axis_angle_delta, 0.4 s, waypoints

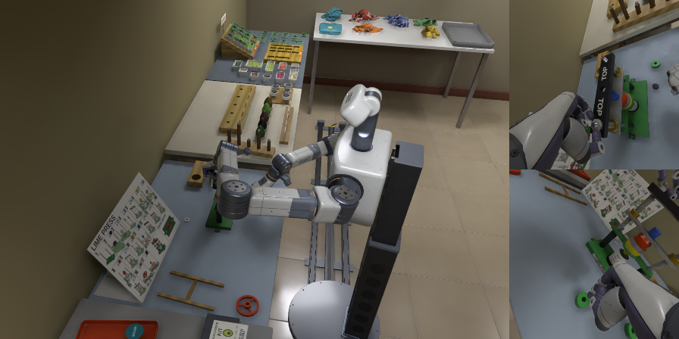R 437 -98 807, 0 0 -100, 76 65 0, 0, tips 21 44 80, 18 48 125, 6 43 74, -10 40 67, -22 39 60. L 584 52 1001, -2 20 -98, -77 62 14, 12, tips 17 -27 107, 18 -64 108, 6 -44 68, -10 -42 60, -22 -40 55. Base. Camera 26 1223 2088, 25 -75 -62, -94 -33 2

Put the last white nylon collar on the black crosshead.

right position: 0.0 0.0 0.0; thumb: 0.1 0.0 0.0; index: -0.1 0.0 0.0; middle: 0.0 0.0 0.0; ring: 0.0 0.0 0.0; little: 0.0 0.0 0.0
left position: 1.9 1.2 0.3; rotation: -0.34 -0.35 -0.88 3.4; gripper: 2.3; thumb: 0.0 0.6 -0.1; index: -0.2 -1.0 0.0; middle: 0.0 0.0 0.5; ring: 0.0 0.1 0.4; little: 0.0 0.0 0.3
base: 0.0 0.0 0.0
